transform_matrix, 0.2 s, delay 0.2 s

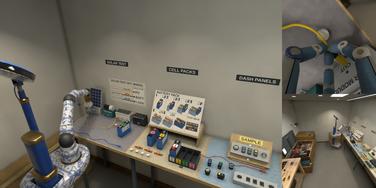R 594 289 50, 2 15 -99, 97 24 6, 4, tips 0 -11 145, 9 4 144, -8 4 144. Base. Camera -690 -1102 1114, 78 45 -44, 48 -88 -6
matrix: -0.241 0.970 0.021 0.594 0.960 0.235 0.153 0.289 0.144 0.057 -0.988 0.050; gripper: 0.004; thumb: 0.000 -0.011 0.145; index: 0.009 0.004 0.144; middle: -0.008 0.004 0.144
base: 0.000 0.000 0.000

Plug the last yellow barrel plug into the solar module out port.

matrix: -0.258 0.966 0.021 0.598 0.953 0.251 0.168 0.284 0.157 0.063 -0.986 0.051; gripper: 0.000; thumb: 0.000 -0.005 0.142; index: 0.003 0.002 0.141; middle: -0.003 0.002 0.141
